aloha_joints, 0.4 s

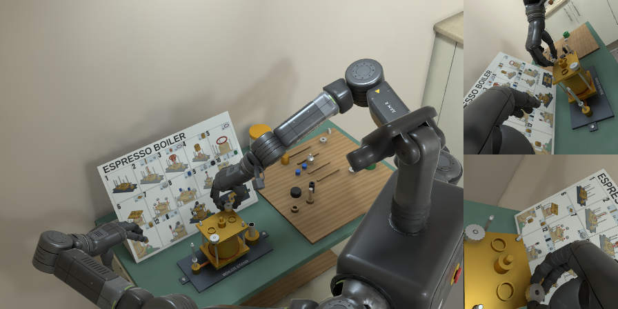R joints 103 42 -114 109 59 -43 55, 507 -113 157, 2 2 -100, 88 48 3, 16, tips 14 32 124, 24 63 125, 5 62 125, -10 41 57, -21 41 52. L joints 78 22 -44 31 102 -99 -87, 596 194 209, -4 -28 -96, 10 95 -28, 96, tips 15 12 123, 21 -106 124, 4 -106 125, -13 -107 122, -28 -104 102. Torso joints 290. Base. Camera -147 727 1281, 45 -60 -66, -83 -56 -6
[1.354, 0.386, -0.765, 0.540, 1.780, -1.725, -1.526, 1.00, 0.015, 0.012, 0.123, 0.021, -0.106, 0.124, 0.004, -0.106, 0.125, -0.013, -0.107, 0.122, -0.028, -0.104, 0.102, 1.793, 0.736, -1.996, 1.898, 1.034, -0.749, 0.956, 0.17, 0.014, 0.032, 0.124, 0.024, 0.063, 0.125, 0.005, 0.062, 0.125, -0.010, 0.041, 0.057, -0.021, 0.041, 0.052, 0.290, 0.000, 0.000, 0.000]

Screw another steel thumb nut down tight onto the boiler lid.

[1.357, 0.385, -0.765, 0.536, 1.780, -1.726, -1.527, 1.00, 0.015, 0.012, 0.123, 0.021, -0.106, 0.124, 0.004, -0.106, 0.125, -0.013, -0.107, 0.122, -0.028, -0.104, 0.102, 1.730, 0.520, -1.903, 1.893, 0.900, -1.406, 1.831, 0.02, 0.019, 0.047, 0.119, 0.022, 0.055, 0.123, 0.005, 0.055, 0.123, -0.010, 0.042, 0.057, -0.021, 0.042, 0.051, 0.289, 0.000, 0.000, 0.000]
